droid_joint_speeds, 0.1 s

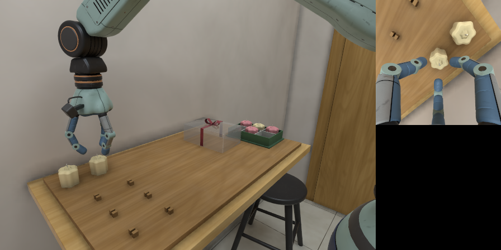R joints -23 39 77 -5 54 12, 530 235 866, 1 1 -100, 97 24 1, 47, tips 0 -32 147, 27 16 147, -27 16 146. Torso joints 225. Base. Camera -7 412 1086, 71 -64 -30, -67 -74 0

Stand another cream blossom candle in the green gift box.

[0.02, 0.15, -0.03, 0.00, -0.12, -0.01, 0.63, 0.000, -0.039, 0.000, 0.040, 0.019, 0.001, -0.046, 0.024, 0.001, 0.000, 0.000, 0.000, 0.00]
